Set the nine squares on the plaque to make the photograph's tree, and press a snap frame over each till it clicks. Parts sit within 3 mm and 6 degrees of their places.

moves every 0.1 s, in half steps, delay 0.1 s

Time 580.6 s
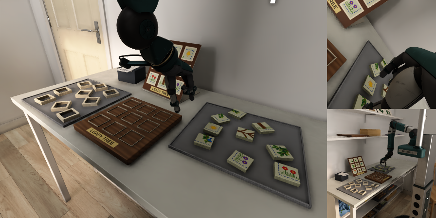C530 R521556357526596490562491578040t515509625i516584625m506543575e484420332

R649462496482492486500
R644454492479490486500
R624454492480488487500
R594460495483488488500
R556474498488490491500
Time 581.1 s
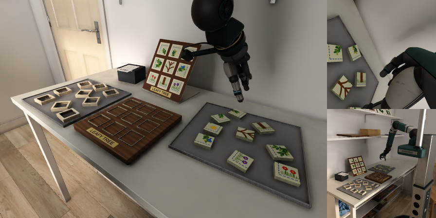C530 R558547356539589477555498584041t515508625i516585625m506543575e489420323

R524488499
hold
hold
hold
R500504500
R498514501e500514500
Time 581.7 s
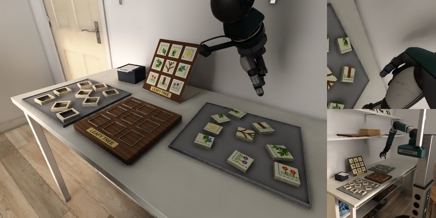C530 R566543355543587474551500586041t515508625i516585625m506543575e490421322

R500530500e500530500
R500544500e500544500
R500554500e503552500
R500548500e501546502
R500540500e500540500
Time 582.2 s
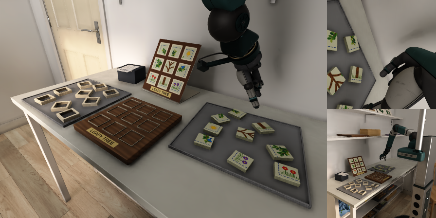C530 R566554355543587474551500586041t515508625i516585625m506543575e490429322

R500538500e499540498
R497544500e500544500
R500542500e500542500
R500542500e500542500
R500542500e500542500
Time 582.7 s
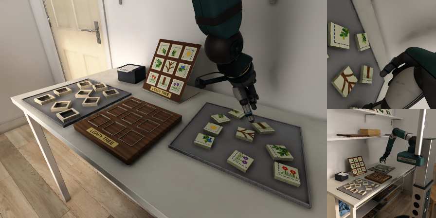C530 R566564355543587474551500586041t515508625i516585625m506543575e490440322

R500540500e500540500
R500536500e500538500
R500528500e497530500
R500514500
hold
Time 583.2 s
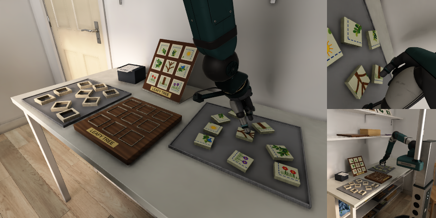C530 R566573355543587474551500586041t515508625i516585625m506543575e490450322

hold
hold
hold
R502516513500498500500t500495500i500505500
R504530522499496498500
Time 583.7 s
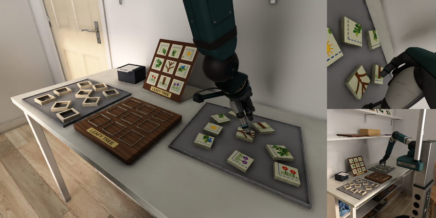C530 R566573356543587475551500586041t515508625i516585625m506543575e490451322

R503540518
R503536508
R500522503500500500500
R498508501
hold
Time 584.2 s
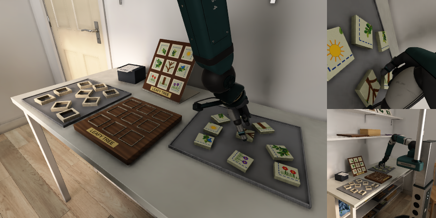C530 R567581358544586475549500587048t515504625i516590625m506543575e491459324

hold
R500502500
R500508500
R500512500
R500512500
R500512500
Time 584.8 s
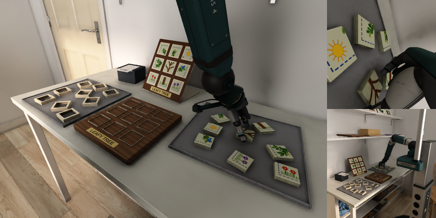C530 R567583359544586475549500587048t515504625i516590625m506543575e491460324

R500512500
R500512500
R500512500
R500500500i500501500
hold
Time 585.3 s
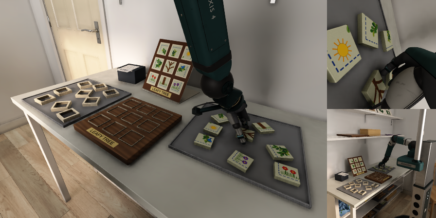C530 R567584359544586475549500587048t514503624i515590625m506543575e491462324

hold
hold
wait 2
R500498500t500504500i500495500
hold
R500498500499498498500t500504500i500495500
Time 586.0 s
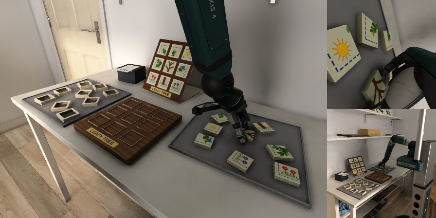C530 R567584359544586475549500587047t515504624i515589625m506543575e491462324

Rt500504500i500495500
R500498500500500500500t500504500i500495500
Rt500504500i500495500
Rt500504500i500495500
Rt500504500i500495500
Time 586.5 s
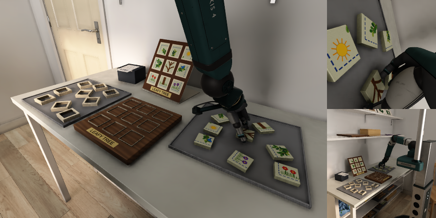C530 R567584359544586475549500587037t515510624i515581625m506543575e491461324

Rt500503500i500495500
Rt500504500i500495500
Rt500501500i500499500
R499500498499498498500t500504499i500496499m500500498
R497502500496492491500m500500497
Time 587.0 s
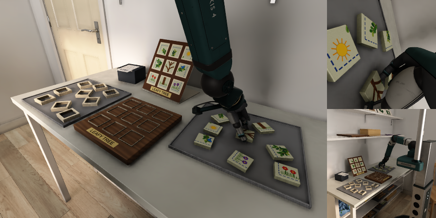C530 R567584359544586475549500587032t515513625i515576626m506543575e491461324

R497502500491484482500t501505500i501495500m500500497
R494504499489480476500m500500497
R494504499489482476500m500500497
R496504498494490485500t500505500i500495499m500500497
hold
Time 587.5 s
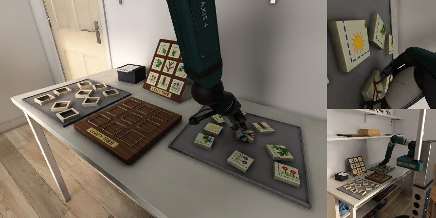C530 R566584358561575476537500593030t515514625i516575626m506544570e491463325

hold
hold
Rt500504500i500497500m500500499
R501502502t500501500i500499500
R501500502t500499500i500501500m500500501
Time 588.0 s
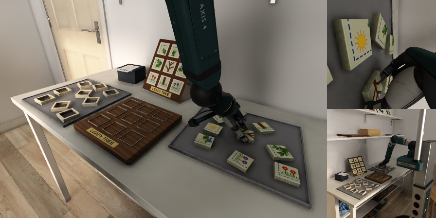C530 R566584358562575476537500593031t515514625i515575625m506544568e491463325

Rt500497500i500503500m500500501
R500494500t500495500i500505500
R500488500501502502500t500488500i500514500m500500503
R502478499506510515500t500492500m500500504
R504474499513522530500m500500504
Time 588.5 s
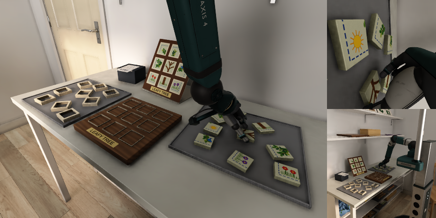C530 R566583358561576476538500593045t514505625i515586626m506543570e491462325

R512476499525542544500i500502500m500500503
R513486498535558554500
R512492496542572553500
R510496493546578545500
R508498491551582535500
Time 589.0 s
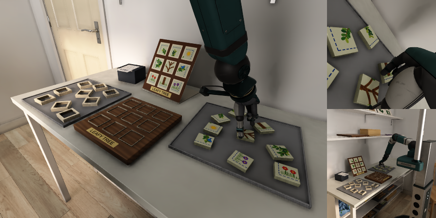C530 R567579358514598484576499565049t515503625i515590626m506543574e491457322

R506500491555584527500
R503500488560584517500
R499502486564582509500
R495504486568576501500
R493508488571566495500
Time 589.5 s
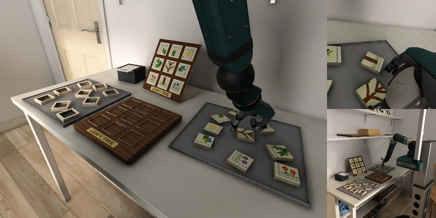C530 R567579357502594534600499497049t515503625i515590626m506543574e493457319

R494508489562550489500
R496506491548534487500
R496504495527518490500
hold
hold
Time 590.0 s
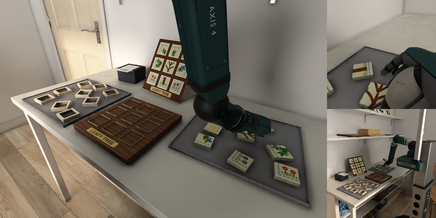C530 R567580356525571565593500464049t515503625i515590626m506543574e494463318

R500500500500500500500
Rt500503500i500496500
R502508499502500499500
R503518500502502499500t500503500
R503522500t500503500i500496500
R500520500t500503500i500496500
R499512498t500503500i500496500
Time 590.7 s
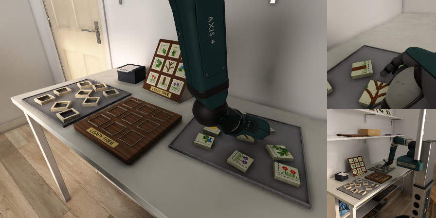C530 R568583356526571566593500463044t515506625i515586626m506543574e495466318

Rt500503500i500496500
Rt500503500i500496500
Rt500503500i500495500
Rt500503500i500495500
Rt500503500i500495500
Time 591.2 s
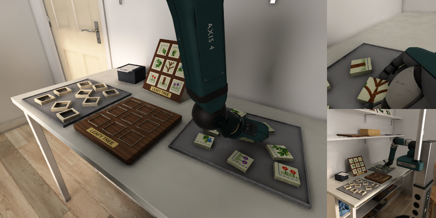C530 R567584356526571566593500463036t515510625i515579626m506543574e495468318

Rt500504500i500494500
R501500502498498501500t500504500i500494500
R502498503485490506500t500502499i500497499
R504496505467480510500t501504500i501496499m500500497
R506494508448462511500
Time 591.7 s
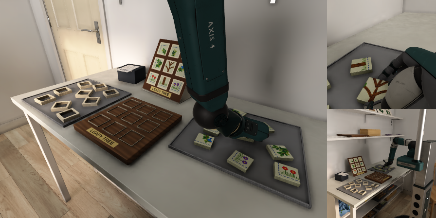C530 R568584356524574563594500465032t515512625i515574626m506543574e495467318

R507494510437448512500t500506500i501494500m500500497
R506494511432436506500t498506499i500494499m500500497
R503496510434428499500
R500498510440424490500
R499498508446426485500m500500498
